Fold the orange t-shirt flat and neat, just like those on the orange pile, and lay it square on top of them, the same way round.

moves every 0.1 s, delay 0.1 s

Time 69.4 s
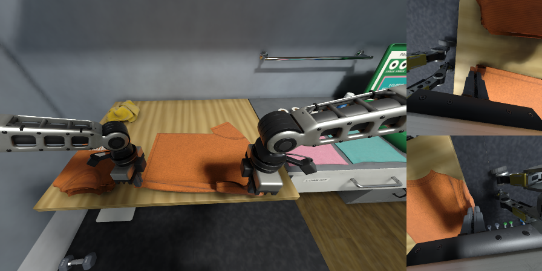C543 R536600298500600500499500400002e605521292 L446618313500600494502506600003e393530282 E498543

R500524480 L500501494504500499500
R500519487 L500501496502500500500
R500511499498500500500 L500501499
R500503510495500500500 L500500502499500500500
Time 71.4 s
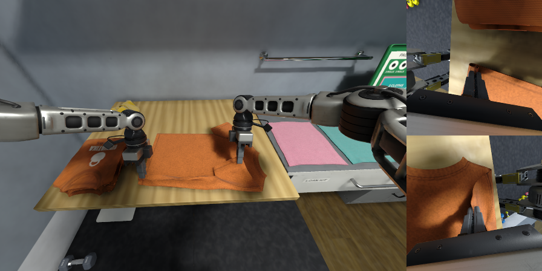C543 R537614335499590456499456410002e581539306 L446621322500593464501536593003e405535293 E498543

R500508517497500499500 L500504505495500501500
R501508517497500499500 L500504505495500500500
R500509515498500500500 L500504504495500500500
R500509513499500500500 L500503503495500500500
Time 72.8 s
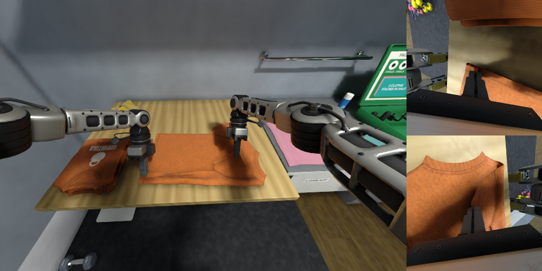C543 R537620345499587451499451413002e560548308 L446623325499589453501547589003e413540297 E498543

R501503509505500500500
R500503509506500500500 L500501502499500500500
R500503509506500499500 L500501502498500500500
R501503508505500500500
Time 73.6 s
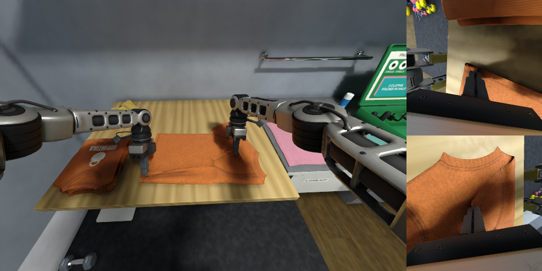C543 R537622351499593462499462407002e561548308 L446623327499587451501549587003e416542298 E498543

hold
R500499503502500500512 L500499502501500500510
R500498506504500500532 L500497504504500500528
R500497509506500500500 L500495507508500500500
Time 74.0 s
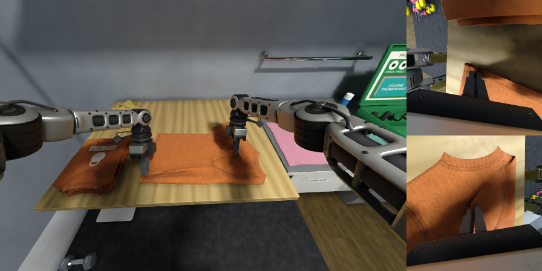C543 R537622352499593464499464407014e562547308 L446623327499587451501549587010e416542298 E498543

R500497511508500500518e509489502 L500495509510500500518
R500496512510500500500 L500496511512500500500
R500496513511500500510 L500497511513500499510e488486494
R501497513511500500500 L500496510513500499500e489487495
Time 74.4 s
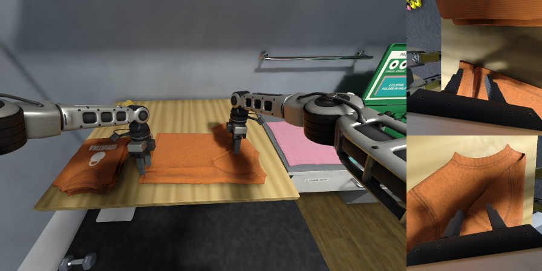C543 R537620357500597477499477403062e567541308 L446621331499594467501533594059e410536296 E498543

R501498511509500500500 L500497508511500500500
R500499507505500500500 L500499504506500500500
L501499502
hold
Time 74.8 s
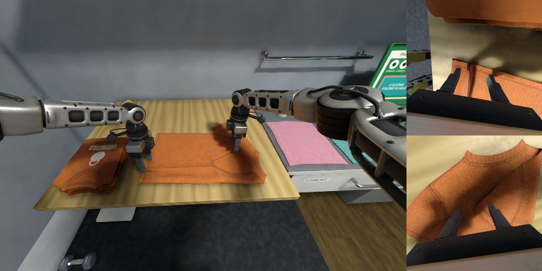C543 R537619361500599488499488401062e570539308 L446619334500598479501521598059e407533294 E498543

hold
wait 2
R500500499
L499501499
hold
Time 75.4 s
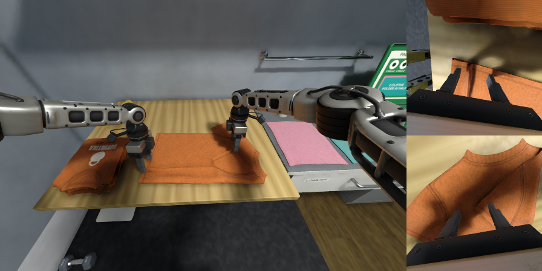C543 R537619361500599488499488401062e570539308 L446620334500598479501521598059e407533294 E498543

hold
hold
R500499500501500500497 L500504498507500500500
R500499501 L500508495514500500500
R500498501501500500500 L500509495515500500500
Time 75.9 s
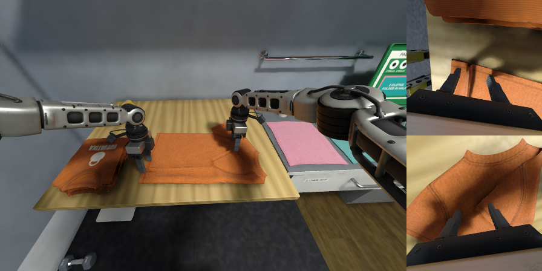C543 R537619360500599488499488401059e571539308 L446621333500599486501514599059e403533292 E498543

R499497501501500500496 L500507499512500500500
R500497502502500500500 L500504505
R500496502502500500497 L500502510502500500500
R500496502 L501501512
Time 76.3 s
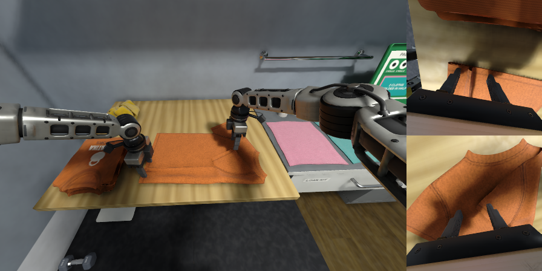C543 R537617361500600491499491400052e572538308 L446624334500600500501500600059e402533290 E498543

R499496502501500500497 L500500513
R499496502502500500500 L500500514
R500496503503500500496 L501501514
R500496503 L501501513e509500506
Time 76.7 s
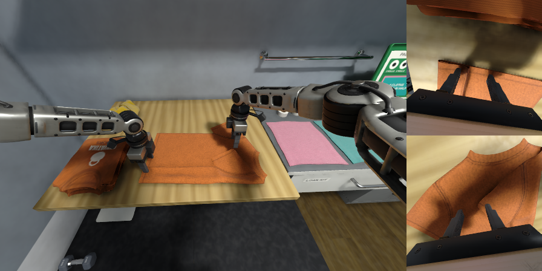C543 R537616362500600493499493400045e573536308 L446624340500600500501500600059e405534293 E498543

R499495502502500500497 L500500513
R499495502502500500500 L499497512
R500496503502500500497 L500494509500500500488
R500496502502500500500 L500488505
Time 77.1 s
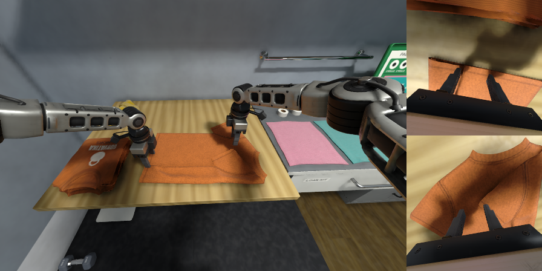C543 R536613363500600496499496400039e573535308 L446623345500600500501500600058e408534294 E498543

R500496502502500500500 L500482500500500500490
R500497501 L500480494
R499497501501500500497 L500480491500500500496
R499497502 L500484490
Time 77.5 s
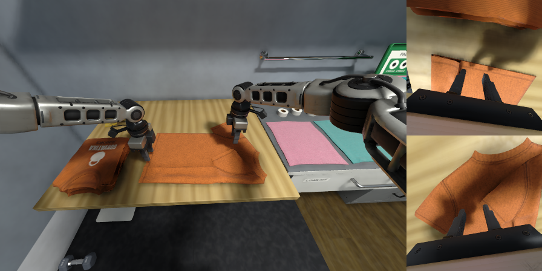C543 R536612364500600498499498400039e574534308 L446617345500600500501500600038e406531293 E498543

R500498501501500500500 L500489493
L500495496
hold
hold
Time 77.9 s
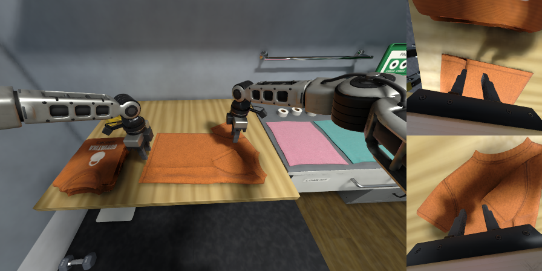C543 R536611364500600500499500400036e575533308 L446612342500600500502500600034e403528291 E498543

hold
B503500500
B515500500
B531500500
R500502503 B544500500
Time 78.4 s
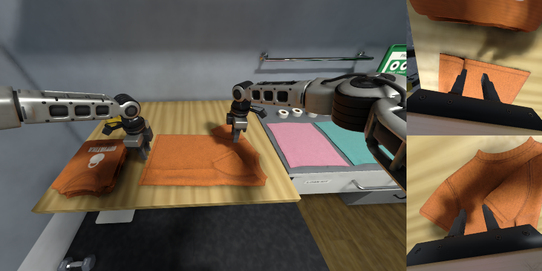C543 R536611365500600500499500400036e575534307 L446611342500600500502500600034e403528291 E498543

B552500500
B555500501
B551500501
B542500500
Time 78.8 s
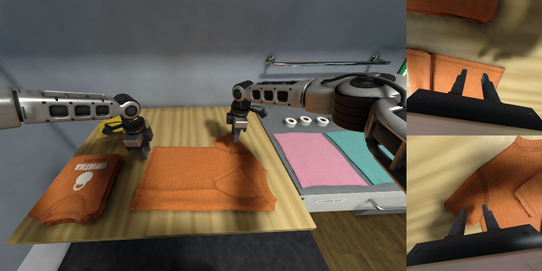C543 R536611364500600500499500400036e575533305 L446612341500600500502500600034e403528288 E498543

B528500500
L500499498 B512500500
hold
hold
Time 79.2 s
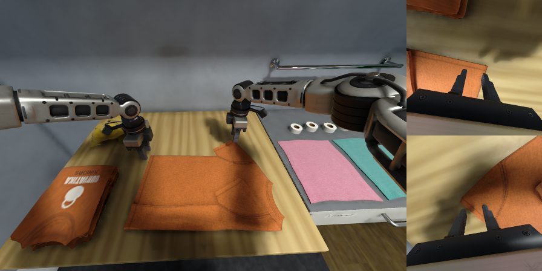C543 R536611364500600499499499400036e574533307 L446612341500600500502500600034e403528291 E498543

hold
hold
hold
hold
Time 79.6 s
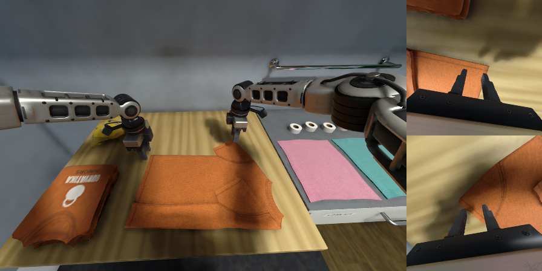C543 R536611364500600500499500400036e575534308 L446612341500600500502500600034e403528291 E498543

E500502
E501516
E504542
E507567
E508577
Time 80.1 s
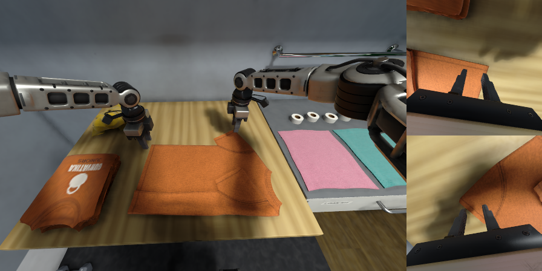C551 R538609366500600500497500400036e576531308 L448609344500600500503500600034e404525294 E499551

E506563
hold
hold
hold
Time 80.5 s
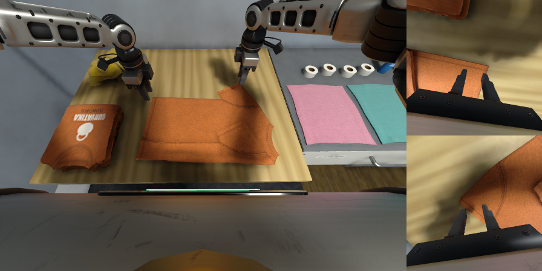C563 R541605368500600500495500400036e577527310 L450606348500600500505500600034e405522300 E500564

hold
hold
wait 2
R501505502 L501505502
R501510504500500500497 L502510504500500500497
